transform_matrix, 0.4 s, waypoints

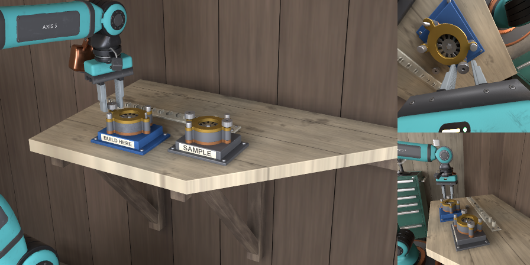R 384 -76 86, 0 0 -100, -86 50 0, 34. Camera -925 -918 712, 83 38 -42, 41 -91 -2
matrix: -0.502 -0.865 0.003 0.384 -0.865 0.502 -0.002 -0.076 0.000 -0.003 -1.000 0.086; gripper: 0.034

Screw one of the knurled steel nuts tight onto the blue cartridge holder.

matrix: 0.285 -0.959 0.004 0.384 -0.959 -0.285 0.000 -0.077 0.001 -0.004 -1.000 0.086
